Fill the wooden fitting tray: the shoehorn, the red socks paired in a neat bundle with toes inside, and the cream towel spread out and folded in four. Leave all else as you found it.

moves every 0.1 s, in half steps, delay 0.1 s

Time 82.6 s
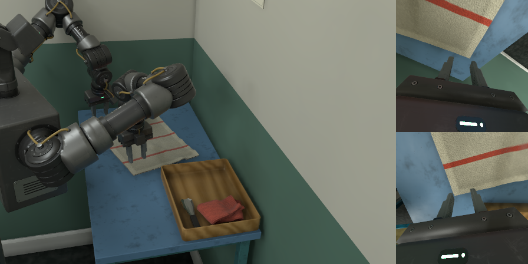C531 R457736586505600504585494553040e490641542 L410735663490596527415506448040e379632673

hold
L501500498
hold
hold
R498518499 L500516500500498500500
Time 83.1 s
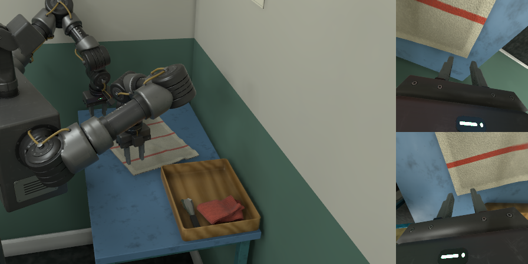C531 R457736586505600503585494553040e490641542 L410736663490596526415505448040e379632673

R498536499 L500534500
R498544499499502502500 L500542500
R502540501 L500538500
R501532498 L500532500
R499526497 L498526499
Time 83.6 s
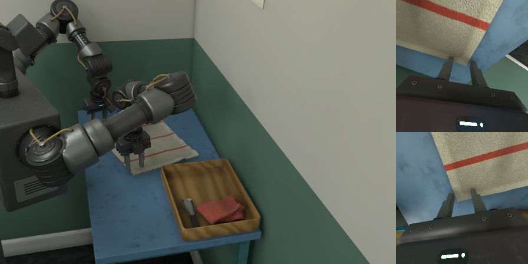C531 R457745586504600503585495552040e491648544 L410745663490596526415505447040e382639675

R498516499 L498514499
L500506500
R500506500
hold
hold
R505506503499500502490 L505504503499500502460
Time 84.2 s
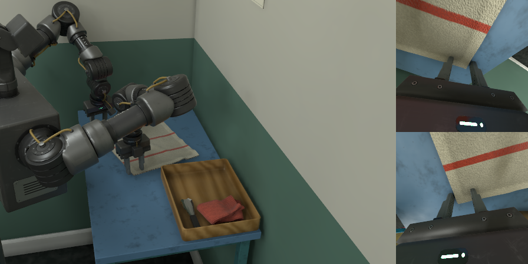C531 R457746586505600503585494552040e491650545 L410746663490596526415505447040e383640675

R508504505499500502490 L508504505
R512504507499500502490 L512504507
R514504509 L511504509
R512506507499500502490 L509506508
R512506507500500500490 L510506506
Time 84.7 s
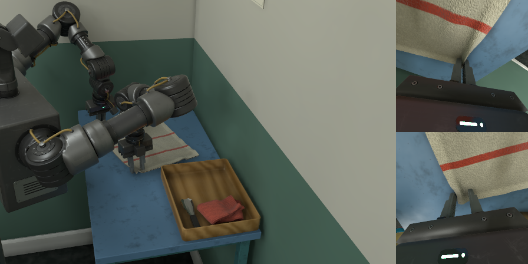C531 R459746587504600503585495552019e492650544 L413746664490596526415505447005e383641675

R507506504500500500490 L508506505
R505506503499500502490
R503506502499500502491
R500506500499500502495
R500506500500500500495
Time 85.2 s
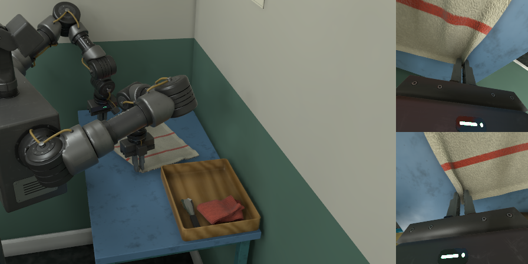C531 R460746588504600503585495552011e492650544 L414746665490596526415505447005e384641675

R500506500500500500495
hold
hold
hold
R510480506 L512482507500500500500
R522454514 L523456512
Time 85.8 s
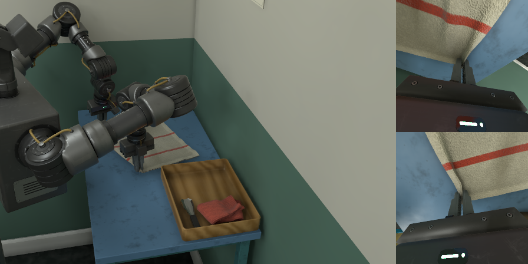C531 R460745588505600503585494552005e492649544 L414745665490596526415505447004e383640675

R534436521 L533438519
R539434524 L539436520498500499500e495458482
R551438532 L553438529
R562444541501498498490 L565444536
R571458545e483472504 L575456542501500498500
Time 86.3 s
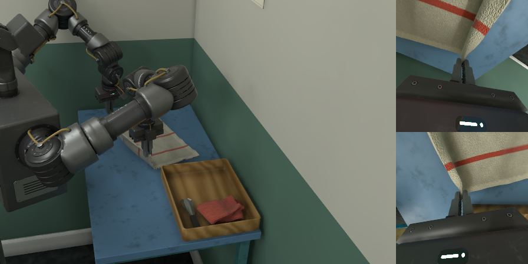C531 R470730594504600503585495552005e490639540 L424730671490596525415505447004e383631670

R576470548 L578468544
R577490546499500497500 L576490545499500497500
R573512546 L574510544
R569530544501500498500 L570530542
R565540543 L568540538501502498500
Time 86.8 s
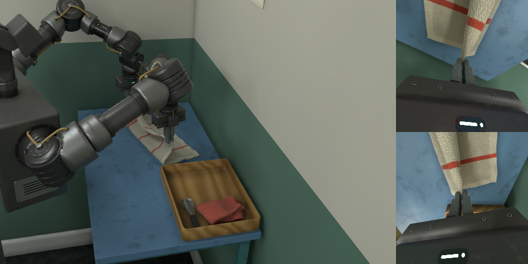C531 R489727606505600503585494553005e486640546 L444727682491597524415506447004e395636664

R554544534 L556542531
R542544527502500497500 L544540523e537554490
R530544519 L532540520499500497500
R524542515 L524540515
R520540513 L523540512
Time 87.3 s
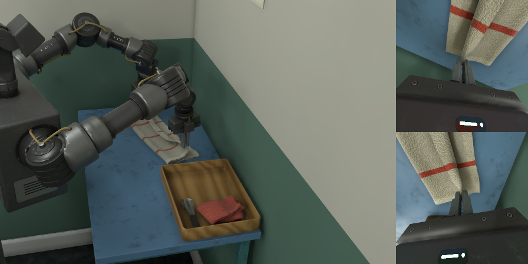C531 R502739614506600504585493553005e485650553 L457738689493597524415507448004e405648661

R517538511 L520536510
R510524506 L512522507
hold
hold
hold
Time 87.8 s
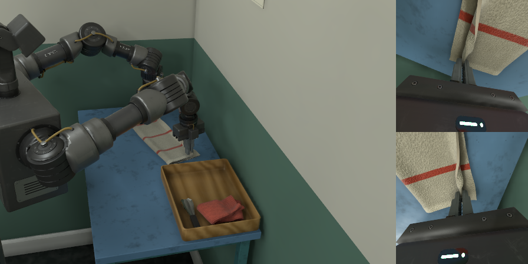C531 R504744616507600504585492553004e484655556 L460743691493597524415507448004e408653660

hold
R508500505500500500536 L507500504500500500536
R515498510 L514500509
R519500512 L517500511
R517500511 L517498511
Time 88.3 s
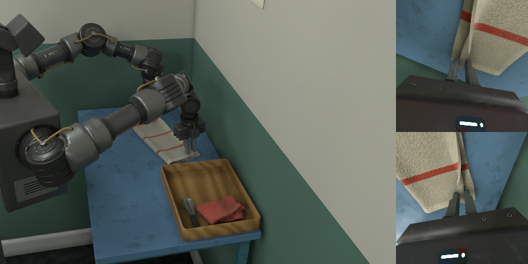C531 R506744617507600504585492553028e483656558 L461743692493597524415507448031e411655658

R510500506 L513498506
hold
hold
hold
R500472500503516499514 L500490500498482496500
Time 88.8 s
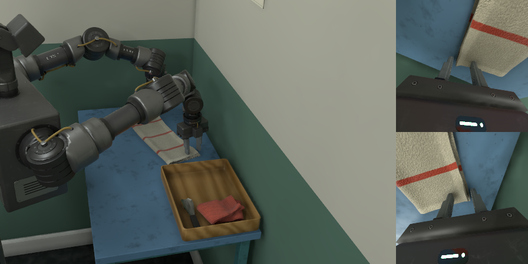C531 R508744618507600504585492553040e482656559 L463743693493597524415507448040e412656656

R501444498504532500500 L500478500494464494500
R501422484506550501500 L498468499491448492500
R501418465508562503500 L498464499490440489500
R504434434509568501500e549448415 L497466498490436489500
R506456404509570501500e560452389 L493470493489434488500e494492506
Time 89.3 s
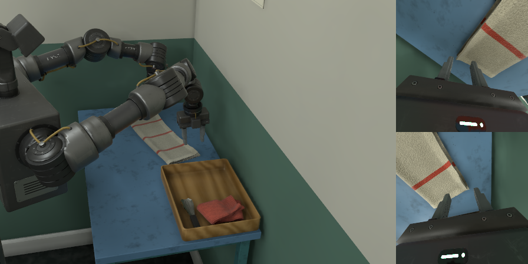C531 R508728614508599506598491517055e488646548 L463736693492599515442508419040e414657654

R507470387511572502500e560460375 L487478487489434488500e476480527
R507474379510572504500e549464373 L481484486490434489500e457472542
R506478378510570504500e540472376 L473494483490436489500e445476553
R506478378508570503500e526468379 L471498482489434488500e433478562
R506478381508570503500e517472383 L471502479489434488500e426486565
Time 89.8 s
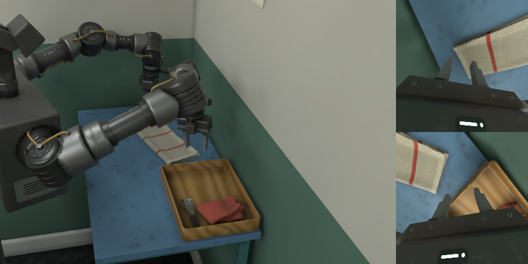C531 R510721584512599509589494455055e499636515 L459732690497600502498502400040e402652665

R505478383508570503500e510480386 L469504478489436488500e427488560
R506482393508564503500e501478397 L472504480490442489500e430494551
R505484413506550502500e493478418 L477502483491454492500e444500540
R503490450503530502500e494486454 L486502491493472496500
R500498481 L495502497
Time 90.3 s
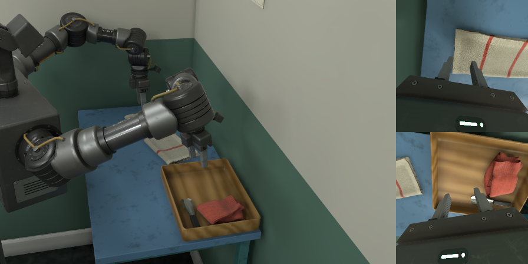C531 R511715557516598510552500415054e500631492 L451733685507600494546492412040e387651676

R501502498
hold
hold
L497520501
L498542503501498498500
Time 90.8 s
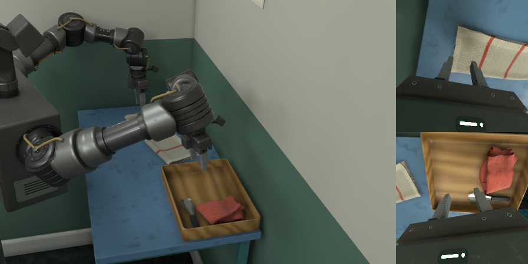C531 R512716557515598509552500414054e500631492 L452733685507600494547491412040e387652677

L498554503
L501548503500498500500
L499540502
L500530500
L500518500
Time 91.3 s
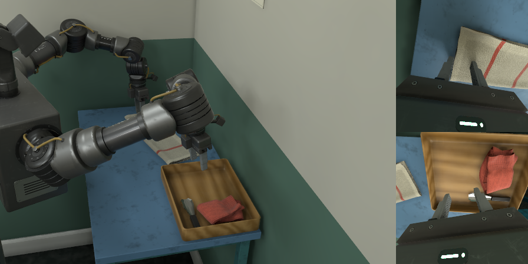C531 R512716557515598509552500414054e500631492 L451746685508600494548491413040e388659678

hold
hold
hold
L500506496502500501490
L504506490502500501490
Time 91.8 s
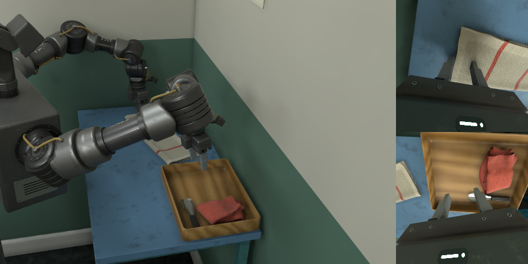C531 R512716557515598509552500414054e500631492 L452746685508600494548491413040e388659678

L506506490502500501490
L505506492502500501490
L507506488499500502490
L504508490499500502490
L503508492500500500490
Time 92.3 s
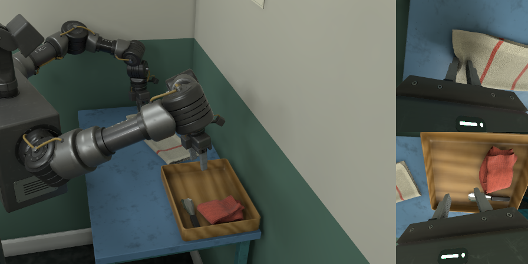C531 R512716557515598509552500414054e500631492 L453746682508600494548491413011e389659677

L501508498502500501494
L500508500501500503494
hold
hold
L505478489500500500500
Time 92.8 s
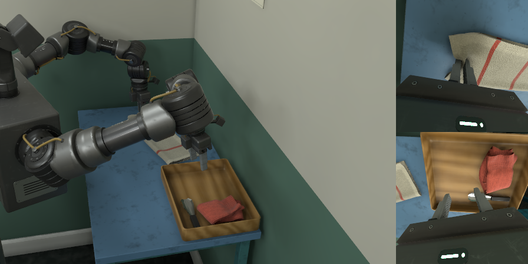C531 R512716557515598509552500414054e500631492 L454746682508600495548492413008e390659677

L512448477
L520424468500498500500
L522414462500498500500e515438472
L525416457500498500500e517434466
L529420450e522440462
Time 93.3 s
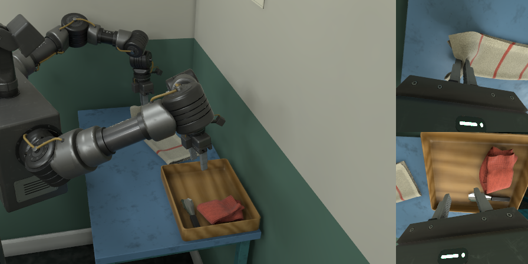C531 R512716557515598509552500414054e500631492 L458728674508600495549492413008e392647672

L537430438498498499500e529446454
L545434429498498499500e534448446
L546438423e540458440
L548444419500498500500e543468439
L550462416498496499500e545474436
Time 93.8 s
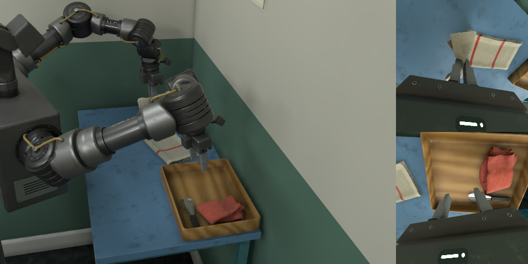C531 R512716557515598509552500414054e500631492 L469712656508600495550491414008e401635658

L552482414e545482436
L550510416e546502442
L547530421498498499500
L544546426
L543552428498498499500
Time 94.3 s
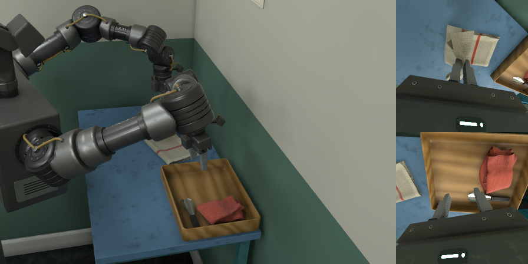C531 R512716557515598509552500414054e500631492 L482715634509599494552490415008e413636643

L540552433
L537552438500498500500
L528548452
L520544465499498497500
L515540476499498497500
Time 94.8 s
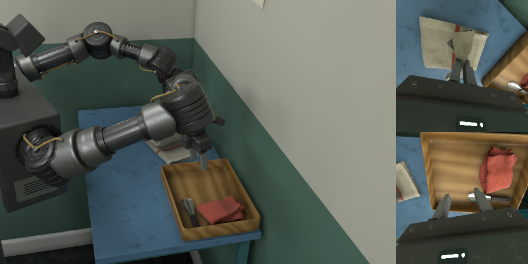C531 R512716557515598509552500414054e500631492 L490727620509599494553490416008e423646633

L513542480
L513544480
L512544481498498499500
L510542480
L511538483
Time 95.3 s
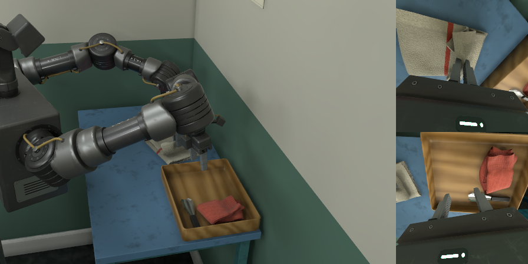C531 R512716557515598509552500414054e500631492 L494739615509599493554489416008e426655630

L506524490
hold
L500502500
hold
L500502500500498500500
hold
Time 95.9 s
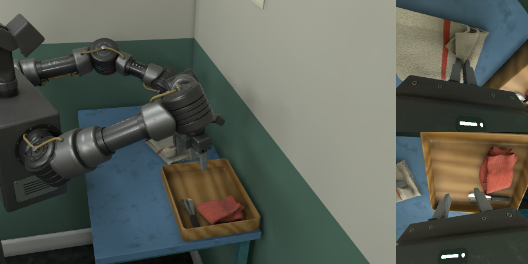C531 R512716557515598509552500414054e500631492 L494742614510599494554489417008e427657628

hold
hold
hold
L496494507
L490490515
L487494520
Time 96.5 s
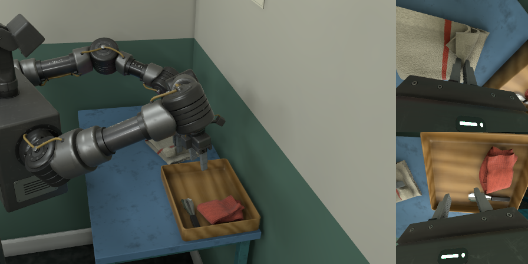C531 R512716557515598509552500414054e500631492 L493741615510599494554490417008e427656630

L487502520
L491504514
hold
hold
hold
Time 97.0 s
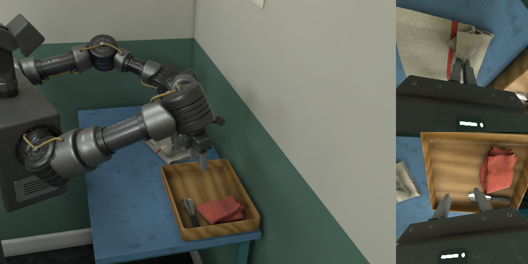C531 R512716557515598509552500414054e500631492 L492741618510599494554489417008e425656633

hold
L506500490500500500532
L514500478
L519500467
L521500463
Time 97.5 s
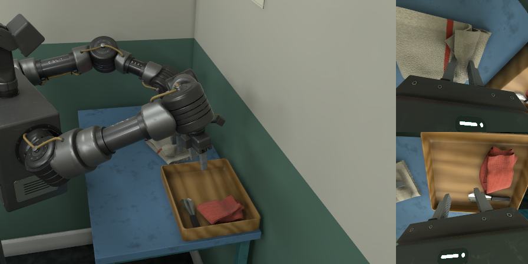C531 R512716557515598509552500414054e500631492 L494741614510599494554489417040e427656629

L521498466
L518496471
L512496481
L503498492
hold
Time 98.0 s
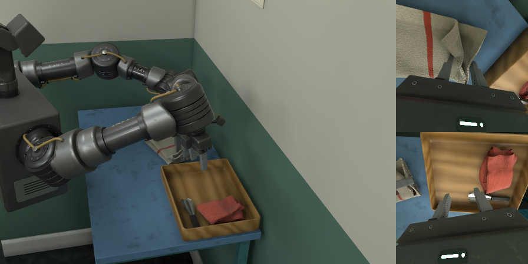C531 R512716557515598509552500414054e500631492 L498740608510599494555489417040e430658621

hold
hold
hold
hold
hold
L500496500
